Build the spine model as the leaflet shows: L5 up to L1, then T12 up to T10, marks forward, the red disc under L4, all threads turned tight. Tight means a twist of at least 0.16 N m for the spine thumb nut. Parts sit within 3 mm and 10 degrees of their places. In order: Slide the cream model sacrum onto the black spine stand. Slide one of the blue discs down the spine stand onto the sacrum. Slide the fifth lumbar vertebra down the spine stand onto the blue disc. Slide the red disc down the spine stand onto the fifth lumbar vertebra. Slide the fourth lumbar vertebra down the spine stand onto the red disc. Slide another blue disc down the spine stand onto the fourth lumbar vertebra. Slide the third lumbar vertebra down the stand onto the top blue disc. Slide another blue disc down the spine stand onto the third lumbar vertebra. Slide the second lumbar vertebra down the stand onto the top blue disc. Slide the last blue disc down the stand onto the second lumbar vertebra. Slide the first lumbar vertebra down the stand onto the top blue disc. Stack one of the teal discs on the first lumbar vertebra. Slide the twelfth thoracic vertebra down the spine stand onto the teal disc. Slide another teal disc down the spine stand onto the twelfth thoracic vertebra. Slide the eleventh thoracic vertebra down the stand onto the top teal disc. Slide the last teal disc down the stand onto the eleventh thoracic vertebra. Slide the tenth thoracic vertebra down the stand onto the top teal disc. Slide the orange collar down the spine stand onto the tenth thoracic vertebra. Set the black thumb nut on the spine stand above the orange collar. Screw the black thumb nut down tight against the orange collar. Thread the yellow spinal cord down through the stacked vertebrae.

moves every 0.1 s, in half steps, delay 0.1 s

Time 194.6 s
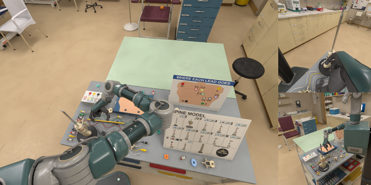C554 R437690334508587451401500484041t515508622i515585622m506544574r490540566l479539559e514629312

R618500448499460497500t500506497i500496499m500500499r500500499l500500499
R618500448499460497500t500499498i500501499m499500500r500501500l501500500
R617500450501460498500t498498498i500502498
R617502450501460498500m500500501r500500501
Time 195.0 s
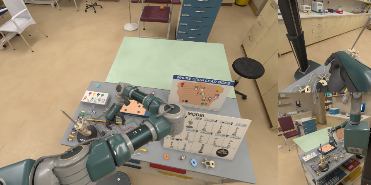C554 R461690324521587455410500457037t515511620i515582621m506544573r490540565l479539559e522621304

R618502448499458497500t499499498
R618500448499458497500
R618500448501460498500
R618502448501460498500t501499500
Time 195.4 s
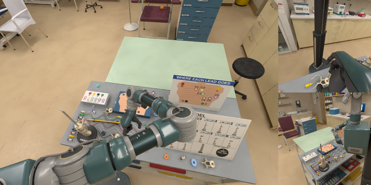C554 R486690315533587463425500434042t514508618i515586619m506544574r490540566l479539560e528612295

R618508448499460497500
R613518450499460497500
R609530453501460498500
R605542454501460498500
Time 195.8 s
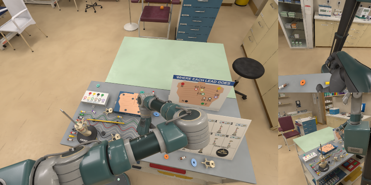C554 R511692306542587473446500416043t515507618i515586619m506544574r490540566l479539560e531601288

R602554455501460498500
R598566455501460498500
R595574456501460498500
R594578458500460500500
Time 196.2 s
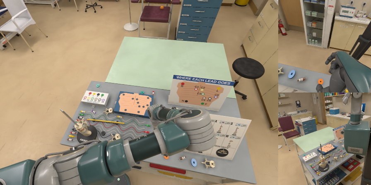C554 R532702297548587486472500404043t515507618i515586619m506544574r490540566l479539560e531598286

R592578459500460500500
R590574459503462499500
R585570461503464499500
R574560467502468501500
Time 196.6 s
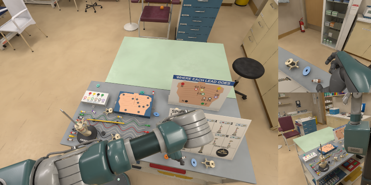C554 R552718290550587499499499400043t515507618i515586619m506544574r490540566l479539560e531603288

R558550474500474500500
R541536480501482498500
R525522486501488498500
R511510494
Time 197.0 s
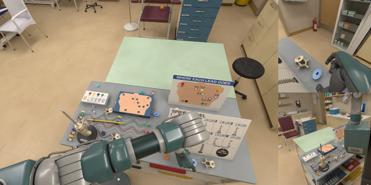C554 R565728285549587508518499402043t515507618i515586619m506544574r490540566l479539560e530609289

hold
hold
R496500499
hold
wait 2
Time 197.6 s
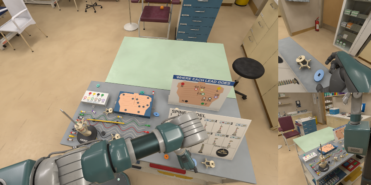C554 R567730284549587510520500402043t515507618i515586619m506544574r490540566l479539560e530611290

R496498500
hold
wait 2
R503506499502502501500
R508514497502504501500
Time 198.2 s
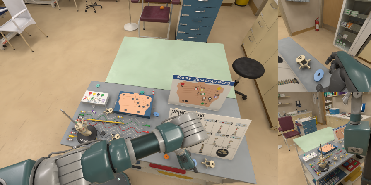C554 R567730284549587510520500402043t515507618i515586619m506544574r490540566l479539560e530611290

R512526496500506500500
R514534497500506500500
R512536498
R508532497500502500500
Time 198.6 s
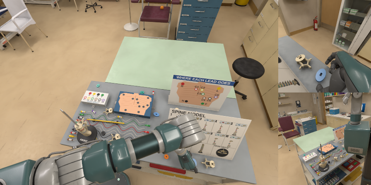C554 R569735284549587508516500401043t515507618i515586619m506544574r490540566l479539560e530616290

R503524497500502500500
R501516498
hold
hold
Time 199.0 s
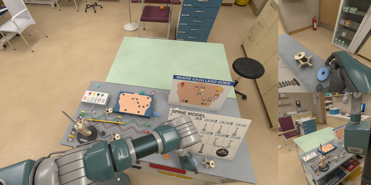C554 R571739283550587508515500401042t515507618i516586619m506544574r490540566l479539560e529621291

Ri499501501
hold
Rt500503497i499498496
R500510500t500506493i500496493
R500512500t500505492i500495492
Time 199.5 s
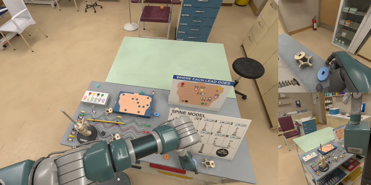C554 R571740283549587507515500401040t516509616i515584616m506544574r490540566l479539560e529621291

R500512500t500505493i501495493
R502512501t500504495i500495496e493516508
R503510499t500504497i500495498
R502510501t500505499i500496500
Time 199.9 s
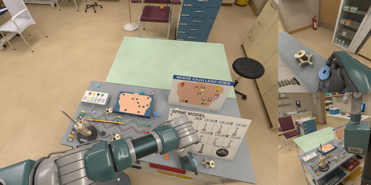C554 R572742283549587508515500401030t516516607i516577607m506544574r490540566l479539560e528623291

Rt500505499i500495500
R499508502t499500500i500500501
Rt499503500i500498500m500500499r500500499l500500499
Rt500506499i501495499m500500497r500500497l500500497
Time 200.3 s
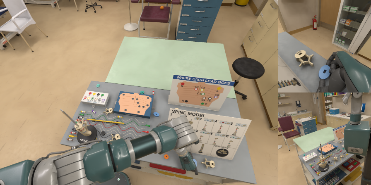C554 R572742283549587507515500401027t517518606i516575607m506544574r490540566l479539560e527624292

Rt500508499i501493499
Ri501493499m500500497r500500497l501500497
Ri501492499m500500497r500500497l501500497
Rt500508499m500500497r500500497
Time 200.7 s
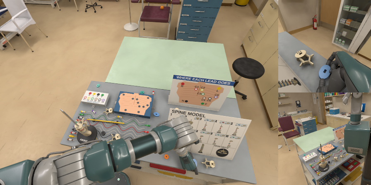C554 R572743284549587508515500401025t517519606i517574606m506544570r490540563l479539556e527624292

R497500501
R497492501t499508499m500500497r500500497l500500498
R497484501
R498480499t500508498m500500497r500501497l500501498
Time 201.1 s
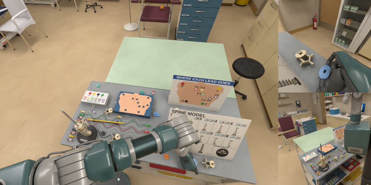C554 R572742284549587508515500401025t516519607i517574607m506544566r491540559l479539553e528623292

hold
Rm500501498l500501499
R498498499r499501499l500501499
R498498499
hold
Rr500502499l500501499
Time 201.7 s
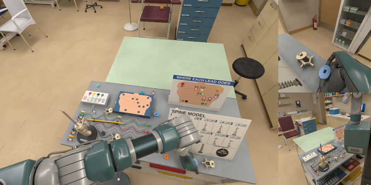C554 R572740284549587508515500401025t516519607i517574607m506545563r490542556l479541551e528621292

hold
R498496499
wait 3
R496492499
R496484499
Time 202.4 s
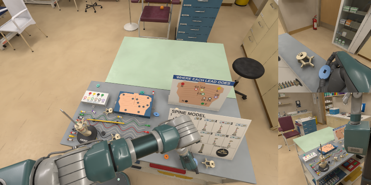C554 R572740284549587508515500401025t516519607i517574607m506545563r490543556l478542551e528621291

R496472499
R496462500500502500500
R483452504502506501500
R470444510502510501500
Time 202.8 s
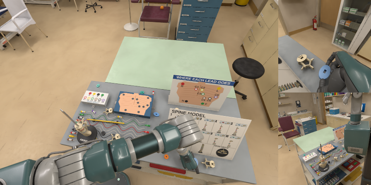C554 R572735284549587508515500401025t516519607i517574607m506545563r490543556l478542551e529616291

R454434514502514501500
R439430517502518501500
R422430522504524500500
R409432528506528500500
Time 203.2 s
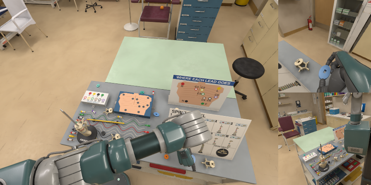C554 R563722286549587505506502400025t516519607i517574607m506545563r490543556l478542551e531604288

R399434531506532500500
R392434532506534500500
R390436533504536500500
R389436535504538500500
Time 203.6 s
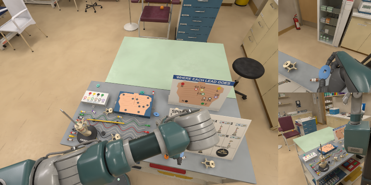C554 R544708292550587498484507401025t516519607i517574607m506545563r490543556l478542551e531595284

R390438538502542501500
R389440540500546500500
R390442542498550499500
R389444546497556501500
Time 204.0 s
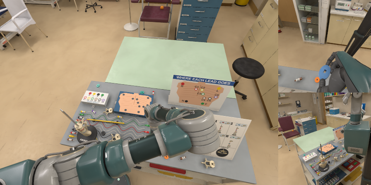C554 R522696299548587486458509410025t516519607i517574607m506545563r490543556l478542551e531594283

R390446548495562502500
R391448551492564503500
R393446552492562503500
R393444552494558504500t502508498
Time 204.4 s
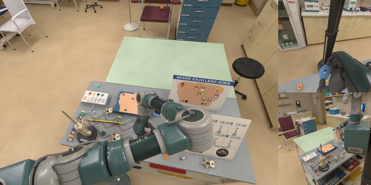C554 R499684308538586466425506434025t516519607i517574607m506545563r490543556l478542551e531599286

R394442550496554505500
R394440548498550506500
R395436546499544504500
R395434546499538504500
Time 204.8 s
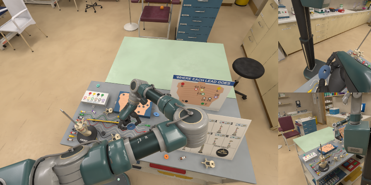C554 R478673317521585452406503466026t518519607i517574607m506545563r490543556l478542551e530603290

R395434546499536504500
R398434545500534504500
R400432544501534503500
R399432543501532503500e477526547
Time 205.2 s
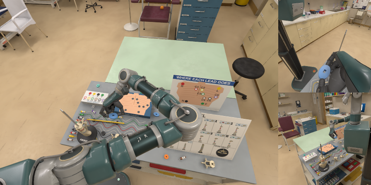C554 R456660327506585448400502490026t518519607i517574607m506545563r490543556l478542551e528609296

R397432541501530503500
R396436538501528503500
R395448531501524503500
R392458523501518503500
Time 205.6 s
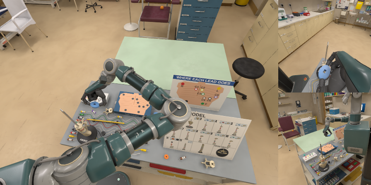C554 R433645337494586449401501514026t518519607i517574607m506545563r490543556l478542551e519617310

R386472515
R384484505502500501500
R387496496502494501500e422520570
R397504489502490501500
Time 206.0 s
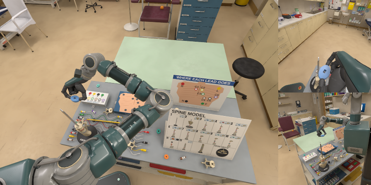C554 R412640340491586450402500518026t518519607i517574607m506545563r490543556l478542551e508622322

R415508487502488501500
R432508488502490501500
R450506491502492501500
R467504491502494501500
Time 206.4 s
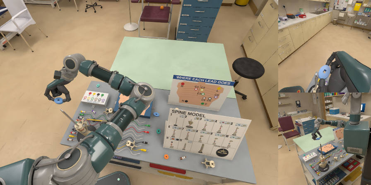C554 R394642338495586450401500511026t518519607i517574607m506545563r490543556l478542551e493625333

R483502493
R493500495
hold
hold
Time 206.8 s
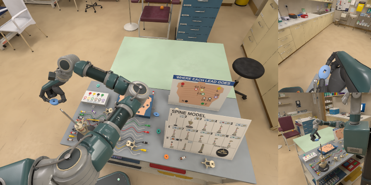C554 R390642338496587450400500508026t518519607i517574607m506545563r490543556l478542551e489626335

hold
Rt499508498
R499502497
hold
R500500496
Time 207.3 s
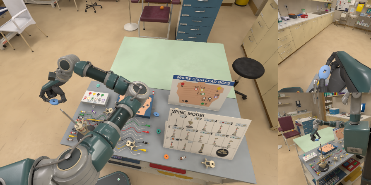C554 R390642338496587450400500508025t517519607i517574607m506545563r490543556l478542551e489626335

hold
hold
R502500494
R507502488
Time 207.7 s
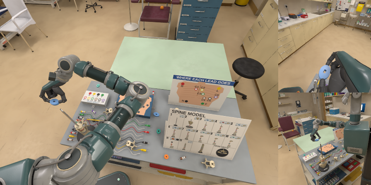C554 R390643337496587450400500508025t517519607i517574607m506545563r490543556l478542551e489626335

R515506480500498500500
R517508474500496500500
R519510475500496500500
R516510476
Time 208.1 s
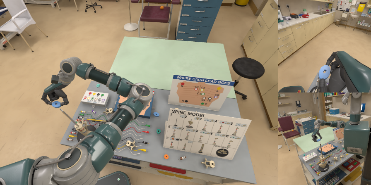C554 R394644334496587450400499506025t517519607i517574607m506545563r490543556l478542551e492626333

R510508485498498499500
R504506491
hold
hold
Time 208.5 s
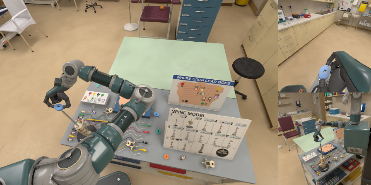C554 R396646332497586450400500505025t517519607i517574607m506545563r490543556l478542551e495627331

hold
R500500496
hold
R500502496
R500506496
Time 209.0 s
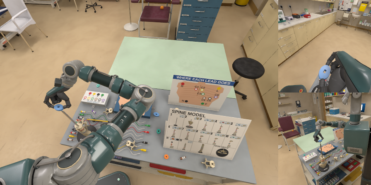C554 R396646331497586450400500505025t517519607i517574607m506545563r490543556l478542551e495627331

R499508497
R497510497
R497510497
R498512495
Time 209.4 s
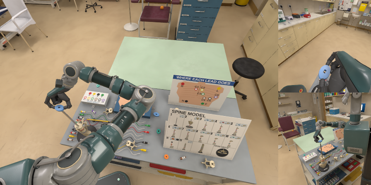C554 R396648331497586450400500505025t517519607i517574607m506545563r490543556l478542551e495628330

R499512497
hold
R499502497
hold
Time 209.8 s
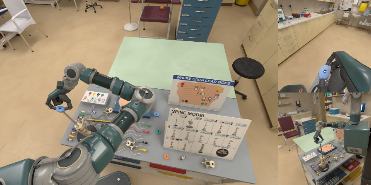C554 R396650331497586449400500505025t517519607i517574607m506545563r490543556l478542551e496629330

hold
R499504497
R499512497
R499522497
R497532497
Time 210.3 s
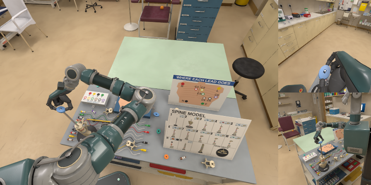C554 R396651331497586449400500505025t517519607i517574607m506545563r490543556l478542551e496629330

R497548497e506510491
R497564497
R501584498503500499500
R501600498
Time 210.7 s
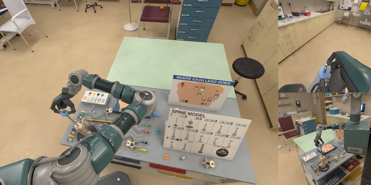C554 R396662331497586449400500505025t517519607i517574607m506545563r490543556l478542551e496632328

R499608497
R499612497
R499610497
R498606499e490536487
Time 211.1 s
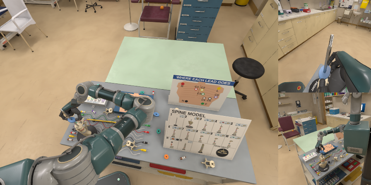C554 R396684331498586450400500505025t517519607i517574607m506545563r490543556l478542551e496640325

R498590499
R499570497
R499542497
R499522497
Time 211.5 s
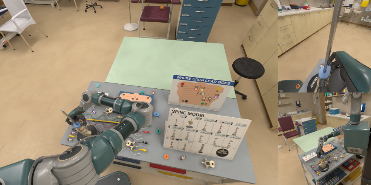C554 R396701331498587450400500505025t517519607i517574607m506545563r490543556l478542551e494647322

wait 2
R499502497
hold
Rt500506499i500494498
R499500497t500502500i500498500
